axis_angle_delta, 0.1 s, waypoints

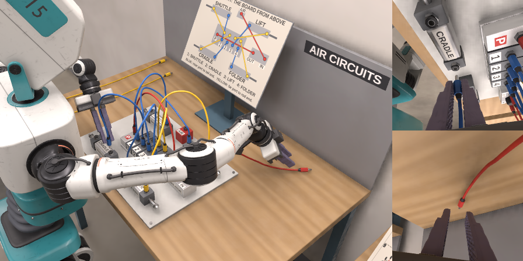R 742 -336 85, 63 -18 -76, 46 88 17, 27. L 289 91 103, -8 -63 -77, 99 -12 0, 14. Base. Camera -70 -924 1000, 45 62 -64, 81 -59 0

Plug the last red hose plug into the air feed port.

right position: 6.2 -1.5 -1.1; rotation: -0.72 -0.50 0.47 17.2; gripper: 6.1
left position: 0.0 0.0 0.1; rotation: 0.80 -0.60 -0.09 0.1; gripper: 0.0
base: 0.0 0.0 0.0
